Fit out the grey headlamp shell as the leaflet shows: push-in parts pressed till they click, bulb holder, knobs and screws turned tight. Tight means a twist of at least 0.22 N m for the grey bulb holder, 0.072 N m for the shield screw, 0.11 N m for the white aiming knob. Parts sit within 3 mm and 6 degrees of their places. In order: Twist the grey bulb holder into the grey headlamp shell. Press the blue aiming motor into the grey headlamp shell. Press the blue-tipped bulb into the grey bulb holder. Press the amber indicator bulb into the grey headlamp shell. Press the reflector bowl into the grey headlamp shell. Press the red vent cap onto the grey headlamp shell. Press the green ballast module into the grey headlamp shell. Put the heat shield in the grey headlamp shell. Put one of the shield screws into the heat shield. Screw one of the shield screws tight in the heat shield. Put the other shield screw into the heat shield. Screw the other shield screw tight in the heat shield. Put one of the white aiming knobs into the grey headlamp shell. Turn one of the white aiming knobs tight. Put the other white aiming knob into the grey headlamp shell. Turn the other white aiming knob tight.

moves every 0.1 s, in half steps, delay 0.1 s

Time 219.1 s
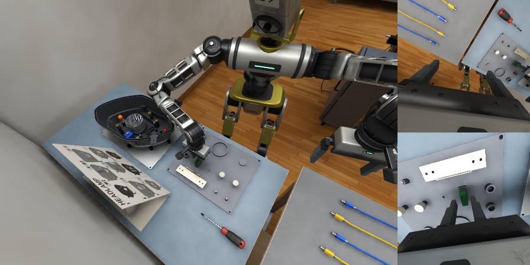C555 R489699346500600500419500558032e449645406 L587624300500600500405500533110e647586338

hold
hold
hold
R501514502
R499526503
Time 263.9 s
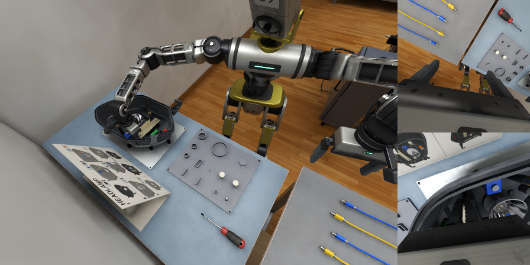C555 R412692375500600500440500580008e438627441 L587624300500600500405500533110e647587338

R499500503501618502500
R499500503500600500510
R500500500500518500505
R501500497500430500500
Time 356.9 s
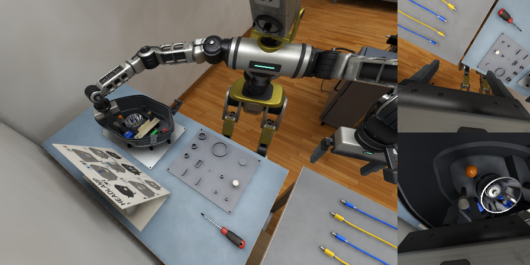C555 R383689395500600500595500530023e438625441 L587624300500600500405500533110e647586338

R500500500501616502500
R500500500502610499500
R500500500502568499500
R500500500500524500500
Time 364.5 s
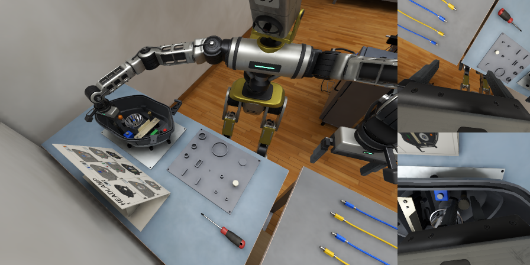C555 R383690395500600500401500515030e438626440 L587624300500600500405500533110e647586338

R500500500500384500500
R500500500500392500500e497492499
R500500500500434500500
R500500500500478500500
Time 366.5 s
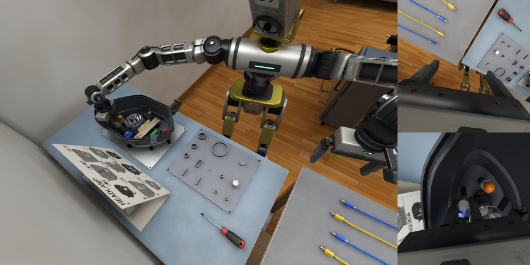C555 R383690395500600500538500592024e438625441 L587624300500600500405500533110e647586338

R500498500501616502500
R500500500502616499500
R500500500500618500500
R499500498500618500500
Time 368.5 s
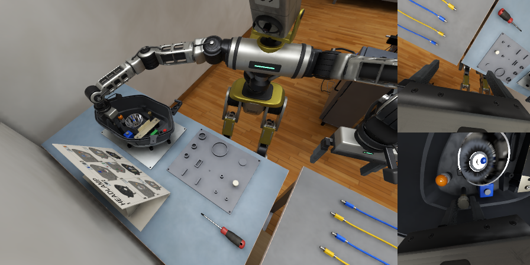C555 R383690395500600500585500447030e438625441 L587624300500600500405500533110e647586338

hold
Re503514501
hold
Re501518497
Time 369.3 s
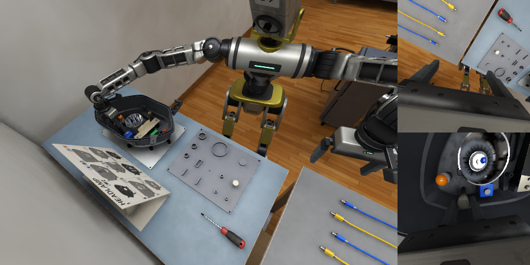C555 R383690395500600500585500447030e439632440 L587624300500600500405500533110e647586338

R500484500
R506464498
R514442492500498500500
R536430481500492500500
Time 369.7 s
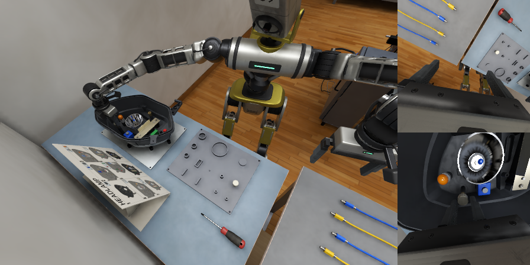C555 R384682394500600500585500448030e439630442 L587624300500600500405500533110e647586338

R568430464500484500500e500488522
R591442453502474499500e501500513
R603458446502460499500e502508506
R610472441499446498500
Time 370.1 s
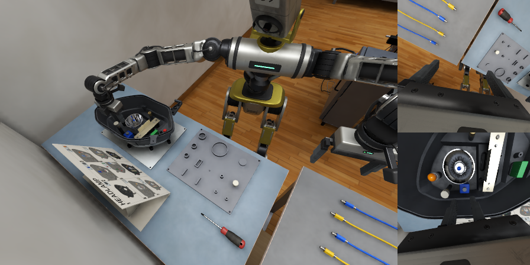C555 R402669385499600500594501466030e439629445 L587624300500600500405500533110e647586338

R613484442499434498500
R611490443499428498512
R608496442501424497500
R606500442501422497500e500516452
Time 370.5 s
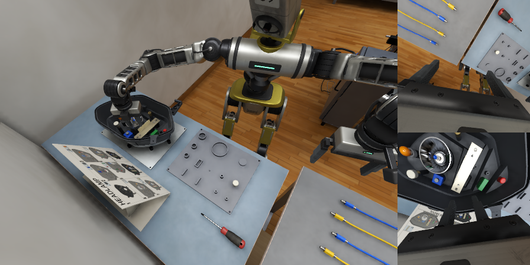C555 R426666372499600500598501518042e439633440 L587624300500600500405500533110e647586338

R604504443499422498500e499504455
R605506445499424498500e500498451
R605508445501424497500e502498441
R603510444501424497500e506494433
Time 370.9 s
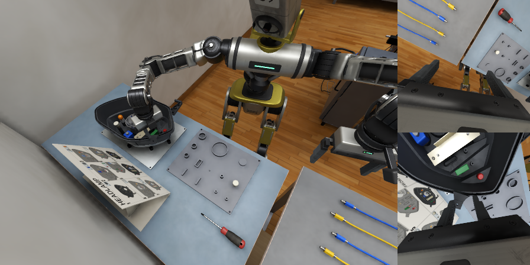C555 R449667360499600500571500570042e439633428 L587624300500600500405500533110e647586338

R603514446499424498500e509496432
R603514446499424498500e515498425
R603516446499424498500e521498423
R601518447499424498500e528502420
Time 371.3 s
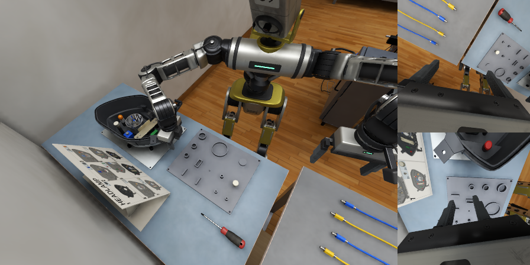C555 R472671348500600500520500598042e443633411 L587624300500600500405500533110e647586338

R601520447499424498500
R601524447499424498500
R601528447499426498500
R603530446499428498500
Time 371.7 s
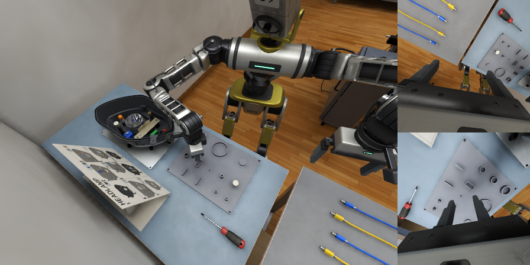C555 R495676336500600501463499593042e453636393 L587624300500600500405500533110e647586338

R604534443498434501500
R604540443498446501500
R605548445499458498500
R594556450499470498500
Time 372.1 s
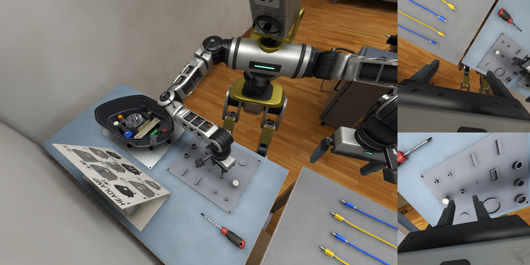C555 R518685324500600501428499569042e470639377 L587624300500600500405500533110e647586338

R578564458497484499500
R553562472497494499500
R526550485
R509534494
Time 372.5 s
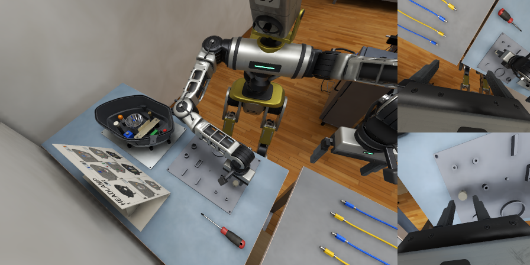C555 R531697317500600500422500563042e482643371 L587624300500600500405500533110e647586338

R502522499
R498514501
R498506501
hold
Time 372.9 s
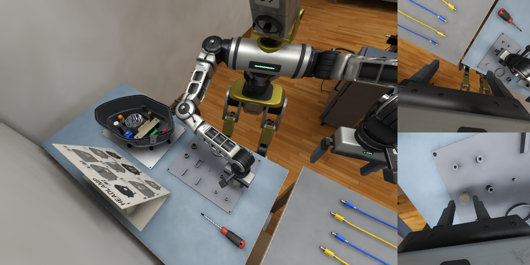C555 R531701317500600500422500563042e483645372 L587624300500600500405500533110e647586338

hold
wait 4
R501516502
R500532504
R500532504
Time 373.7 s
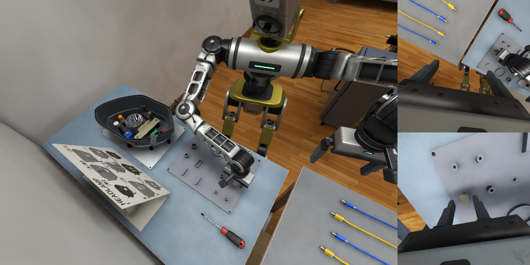C555 R531704318500600500422500563042e483646372 L587624300500600500405500533110e647586338

R500522500
hold
R500502500
R500500500500500500460
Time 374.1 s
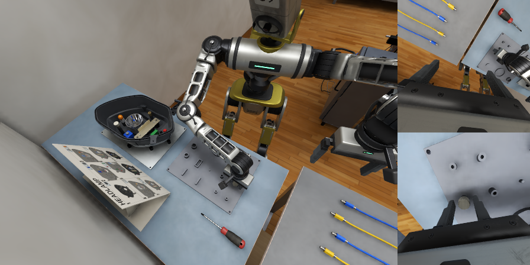C555 R531707318500600500422500563042e484647372 L587624300500600500405500533110e647586338

R500500500501500502460
R500500500501500502470
R500500500500500500500
hold
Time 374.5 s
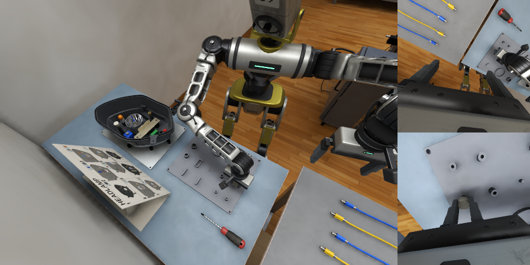C555 R531707318500600500422500563023e484647372 L587624300500600500405500533110e647586338

hold
R500488500
R498474501
R493450505
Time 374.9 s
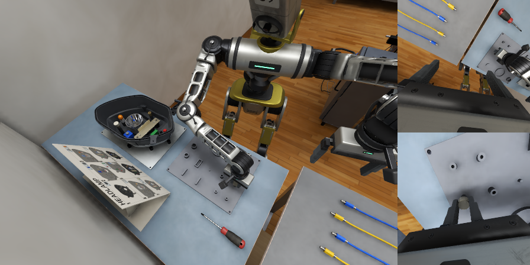C555 R531704318500600500422500563023e483646372 L587624300500600500405500533110e647586338

R486430514500496500500
R465418531500488500500
R443416551502476499500
R425424566502462499500
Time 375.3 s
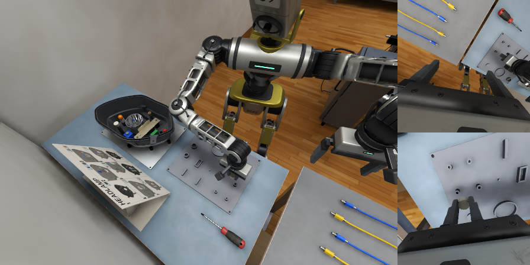C555 R523687324500600499417500555023e472639376 L587624300499600500405499533110e647586338

R418438574502448499500
R418450574502434499500
R418458574503426501500
R419466573503424501500
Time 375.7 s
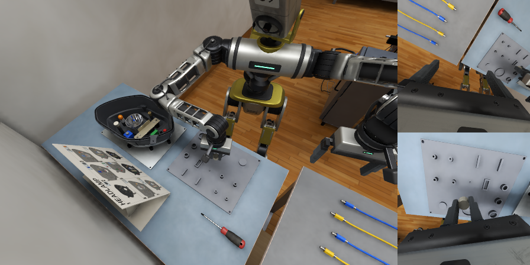C555 R505675340500600499401500512023e454633390 L587624300499600500405499533110e647586338

R419472573502422499500
R419476573502422499500
R419478573502422499500
R419480573502424499500
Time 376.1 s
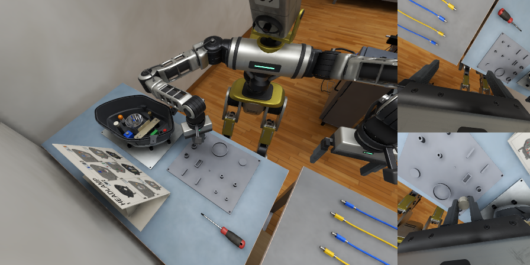C555 R487670356500600499411500455023e442628411 L587624300499600500405499533110e647586338

R418484574502424499500
R418486574500424500500
R419486573500424500500
R419490573502422499500
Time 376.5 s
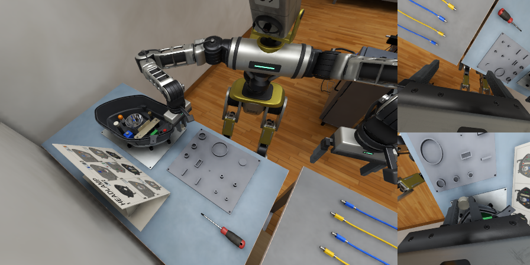C555 R469666373500600499450499413023e437622437 L587624300499600500405499533110e647586338

R417492572502422499500
R417494572500424500500
R418494574500424500500
R415496577500426500500
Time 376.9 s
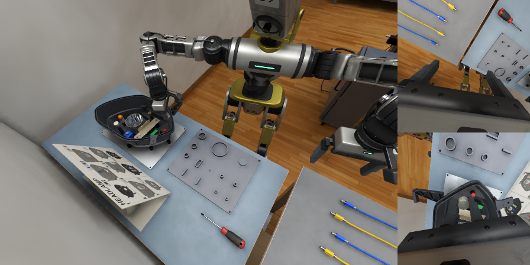C555 R451665389500600500506500400023e442615461 L587624300499600500405499533110e647586338

R410502581500432500500e540474583
R408514582501444502500
R411528579501458502500
R426546568500474500500
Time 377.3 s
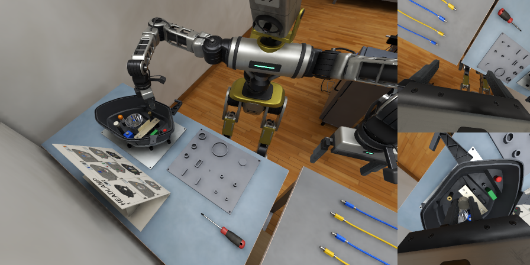C555 R431668407500600500546500411023e450609476 L587624300500600500405500533110e647586338

R445556550500486500500
R470550527
R490538508501498502500
R499526503
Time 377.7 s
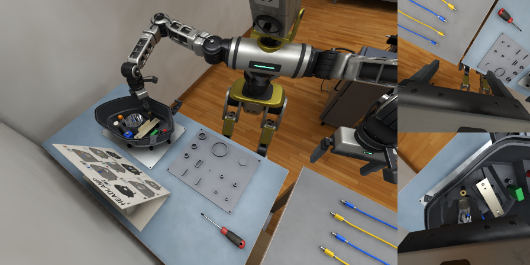C555 R423678414500600500552500415023e452608478 L587624300500600500405500533110e647586338

R500516500
hold
hold
hold
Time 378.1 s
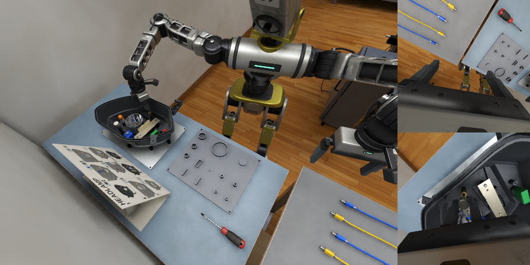C555 R423680414500600500552500415023e452608478 L587624300500600500405500533110e647586338

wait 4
R500504500
R500508500
R500510500
R500510500
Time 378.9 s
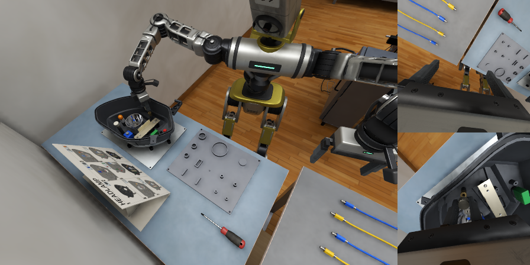C555 R423682414500600500552500415023e452608478 L587624300500600500405500533110e647586338

R501510502
R501510502
R500510500
R500510500
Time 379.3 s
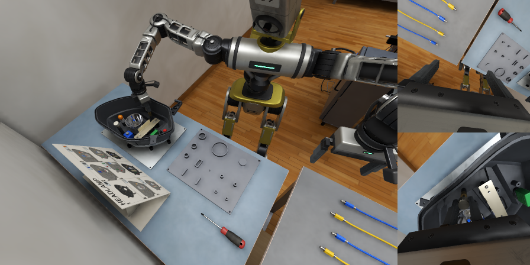C555 R423684414500600500552500415023e451608477 L587624300500600500405500533110e647586338

R500510500
R500508500
R500508500
R500510500
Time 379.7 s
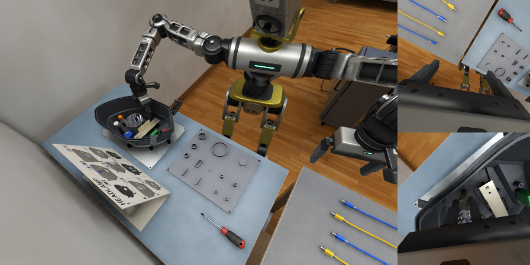C555 R423686414500600500552500415023e451608477 L587624300500600500405500533110e647586338

R500510500
R500510500
R500510500
R500510500
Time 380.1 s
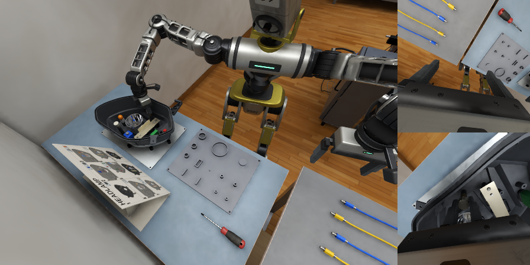C555 R423688414500600500552500415023e450608476 L587624300500600500405500533110e647586338

R500506500e501506502
Re501506504
R500502500
hold
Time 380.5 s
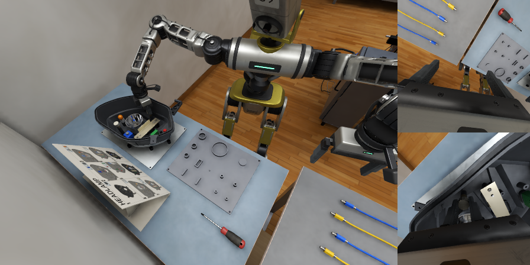C555 R423689414500600500552500415023e450609476 L587623300500600500405500533110e647586338

hold
R500502500500550500500
R500502500500598500500
R500502500500616500500e500502500
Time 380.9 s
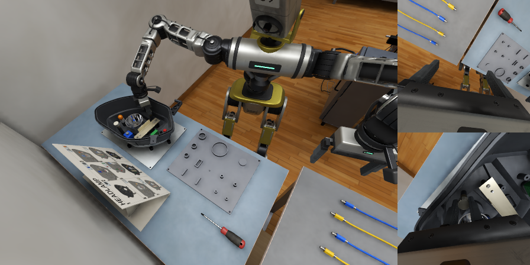C555 R423689414500600500518500402023e450609476 L587624300500600500405500533110e647586338

R500502500501618502500
R500502500501618502500
R500502500500616500500
R500502500500616500500e501502502
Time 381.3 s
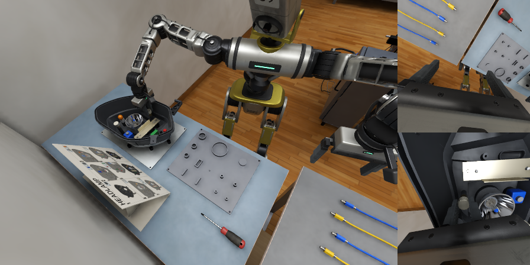C555 R423689414500600500435500424023e450608476 L587624300500600500405500533110e647586338

R500502500503616501500
R500502500502616499500
R500502500500618500500e501502502
R500500500501618502500
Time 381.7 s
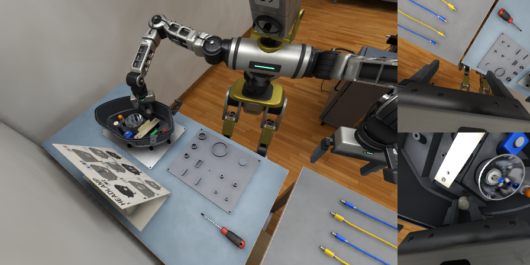C555 R423689414500600500400500503023e450609476 L587624300500600500405500533110e647586338

R502500499502616499500
R502500499500616500500e501500502
R502500499500618500500
R500500500502618499500
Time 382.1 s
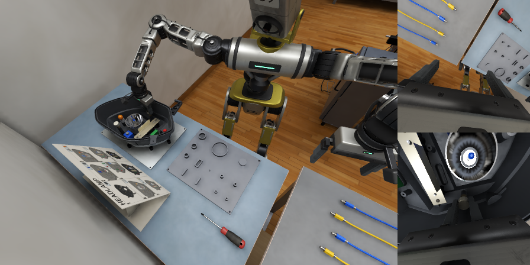C555 R423689414500600500439500579023e450609476 L587624300500600500405500533110e647586338

R500500500502616499500e501500502
R500500500503616501500
R500500500503616501500
R502500499502618499500e497502499
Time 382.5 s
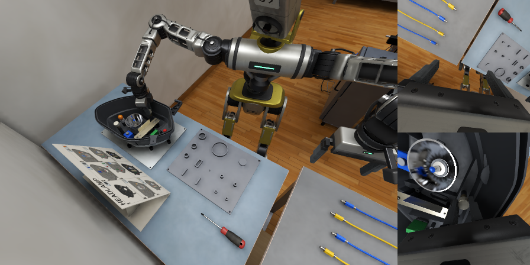C555 R423689414500600500523500597023e450608476 L587624300500600500405500533110e647587338

R502500499502618499500
R500500500503616501500
R500500500502616499500e500504500
R500500500502616499500
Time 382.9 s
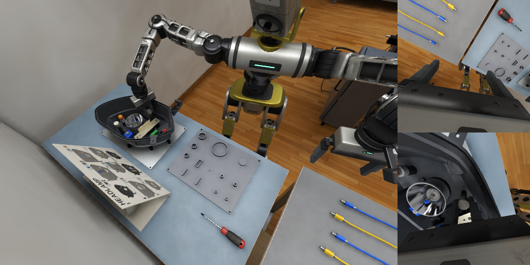C555 R424689414500600499590500544023e450609476 L587624300500600500405500533110e647586338

R500500500502602499510
R500500500500520500507
R500500500500430500500
R500500500502390499500e501504502
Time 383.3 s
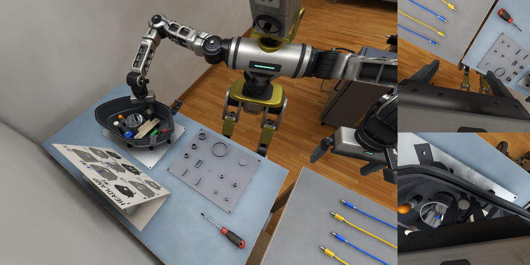C555 R424689414500600499596500529030e450608476 L587624300500600500405500533110e647586338

R500500500502382499500
R500500500500382500500
R500500500499382498500
R500500500499384498500e498506501
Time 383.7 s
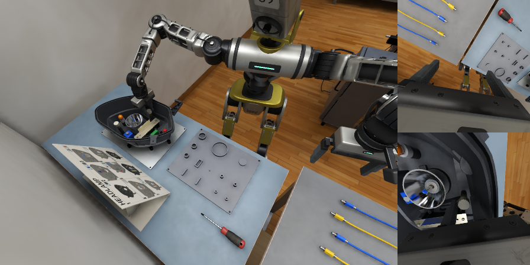C555 R424689414500600500538500593030e450608476 L587623300500600500405500533110e647587338

R500500500500384500500
R500500500500382500500
R501502502500382500500
R500500500499382498500e501506502
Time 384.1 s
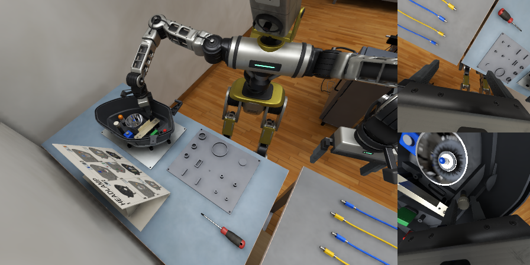C555 R424689414500600500452500587030e450608476 L587624300500600500405500533110e647586338

R500500500499382498500
R499500498500384500500
R500500500500384500500
R500500500499382498500e500504500
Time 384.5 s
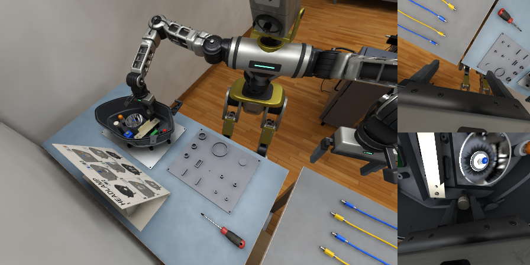C555 R424689414500600501402500517030e450609476 L587624300500600500405500533110e647586338

R500500500499382498500
R500500500498384501500
R500500500498384501500
R500500500499382498500e501504502
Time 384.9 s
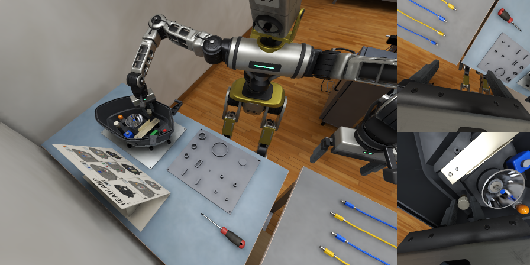C555 R424689414499600500425499434030e450609476 L587624300500600500405500533110e647586338

R500500500499382498500
R500500500500382500500
R500500500500384500500
R500500500500384500500e501502502
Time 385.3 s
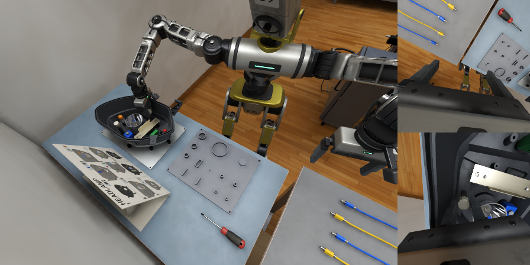C555 R424689414500600500504500400030e450609476 L587624300500600500405500533110e647586338

R500500500500382500500
R500500500500382500500
R500500500500400500470
R500500500500482500500e501504502
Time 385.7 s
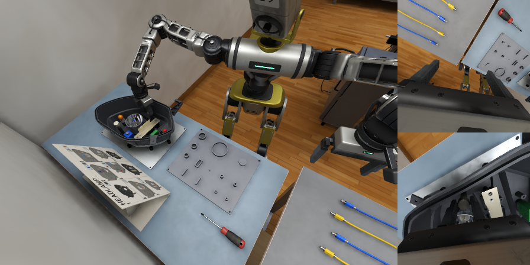C555 R424689414500600500577500436024e450609476 L587624300500600500405500533110e647586338

R500500500500570500500
R500500500500610500500
R500500500500616500500
R500500500500618500500e501502502
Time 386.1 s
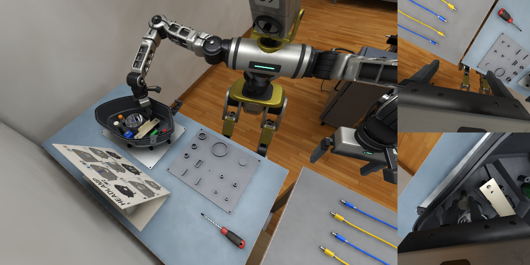C555 R424689414500600500520500402023e450609476 L587624300500600500405500533110e647587338

R500500500500618500500
R500500500500618500500
R500500500500618500500e501502502
R500500500500616500500
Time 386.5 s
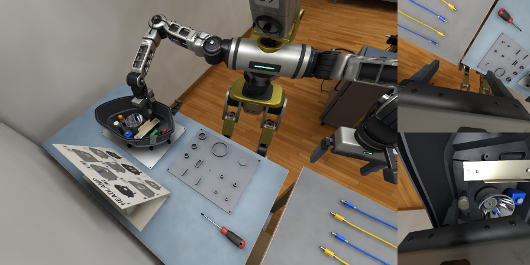C555 R424689414500600500436500423023e450609476 L587624300500600500405500533110e647587338

R500500500502616499500
R500500500502618499500
R500500500503618501500e497504499
R500500500503618501500
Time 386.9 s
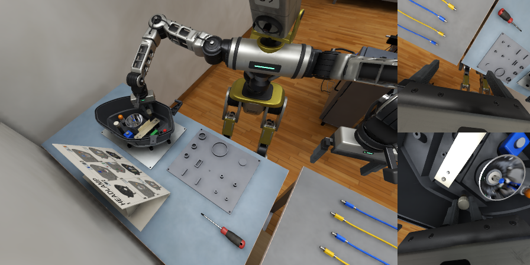C555 R424690414500600500400500501023e450609476 L587624300500600500405500533110e647586338

R500500500500618500500
R498500501500616500500
R498500501502616499500e500504500
R498500501501618502500
